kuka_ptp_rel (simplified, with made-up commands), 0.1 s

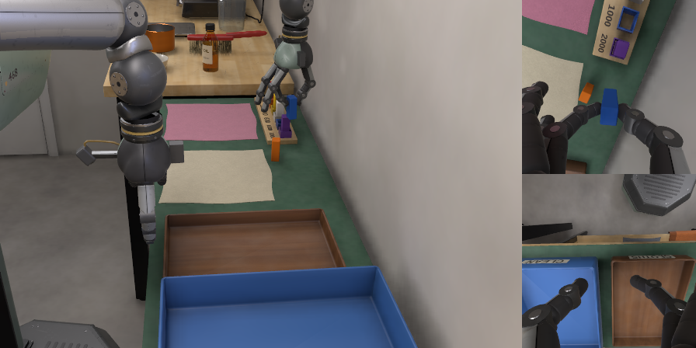R joints 136 55 -129 121 -78 21 45, 451 -310 160, 0 0 -100, -26 97 0, 52, tips 0 -35 145, 23 103 129, 0 34 147, -23 103 129. L joints 118 24 -133 69 -69 34 -24, 657 267 144, 1 0 -100, 92 40 1, 14, tips 0 17 145, 23 -79 144, 0 -15 146, -23 -77 145. Torso joints 712. Base. Camera 667 -1041 664, -5 87 -49, 100 8 3

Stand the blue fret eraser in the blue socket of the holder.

R: PTP_REL {A1 0.02, A2 0.01, A3 0.00, A4 -0.04, A5 -0.02, A6 0.03, A7 -0.05}
R: GRIP(51.8)
L: PTP_REL {A1 0.76, A2 2.85, A3 -0.90, A4 0.75, A5 -0.28, A6 -0.54, A7 -5.14}
L: GRIP(0.0)
